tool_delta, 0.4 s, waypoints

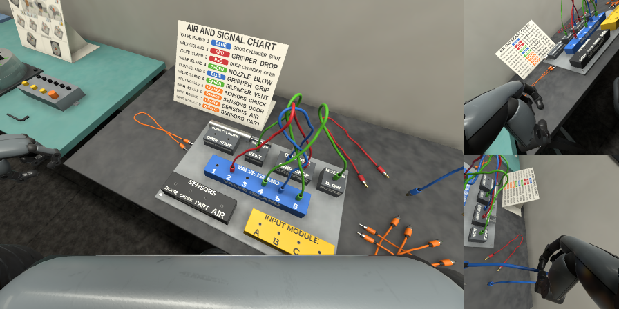R 502 189 171, 32 94 13, -35 -1 94, 0, tips 17 36 108, 24 51 109, 6 45 63, -14 42 56. L -471 407 216, 0 100 0, -65 0 -76, 10, tips 18 -28 108, 26 -65 109, 6 -44 75, -13 -40 67. Base. Head 0 57. Camera 565, 0 84 54, 100 0 0

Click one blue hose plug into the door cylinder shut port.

R498500495500500500501t501507497i500493496m500500500r500500500 L500500496500500500501t500500500m500500500r500501500 B500500500
